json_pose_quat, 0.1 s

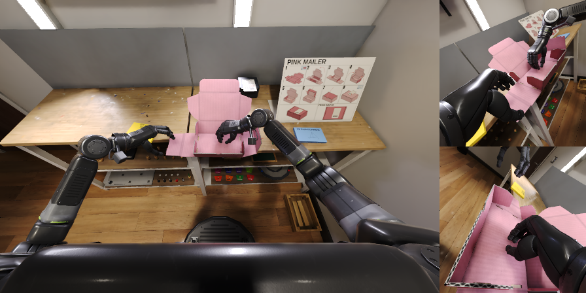R 495 -21 21, 5 19 -98, 22 96 19, 12, tips 15 33 124, 21 60 125, 4 60 125, -12 61 122, -28 63 109. L 415 219 100, 13 -42 -90, -78 52 -36, 65, tips 15 -7 124, 21 -87 126, 4 -87 126, -13 -88 122, -28 -90 109. Base. Head 0 54. Camera 75 1 588, 56 0 -83, 0 -100 0
{"right": {"position": [0.495, -0.021, 0.021], "rotation": [0.016, 0.115, 0.989, 0.096], "gripper": 0.012, "thumb": [0.015, 0.033, 0.124], "index": [0.021, 0.060, 0.125], "middle": [0.004, 0.060, 0.125], "ring": [-0.012, 0.061, 0.122], "little": [-0.028, 0.063, 0.109]}, "left": {"position": [0.415, 0.219, 0.100], "rotation": [0.038, 0.437, -0.870, 0.224], "gripper": 0.065, "thumb": [0.015, -0.007, 0.124], "index": [0.021, -0.087, 0.126], "middle": [0.004, -0.087, 0.126], "ring": [-0.013, -0.088, 0.122], "little": [-0.028, -0.090, 0.109]}, "base": [0.000, 0.000, 0.000], "head": [-0.002, 0.944]}

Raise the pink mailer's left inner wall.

{"right": {"position": [0.493, -0.022, 0.008], "rotation": [0.013, 0.114, 0.989, 0.097], "gripper": 0.021, "thumb": [0.014, 0.024, 0.126], "index": [0.021, 0.061, 0.125]}, "left": {"position": [0.414, 0.238, 0.086], "rotation": [0.006, 0.391, -0.876, 0.282], "gripper": 0.075, "thumb": [0.015, -0.002, 0.124], "index": [0.021, -0.092, 0.126], "middle": [0.004, -0.092, 0.126], "ring": [-0.013, -0.092, 0.122], "little": [-0.027, -0.093, 0.108]}}
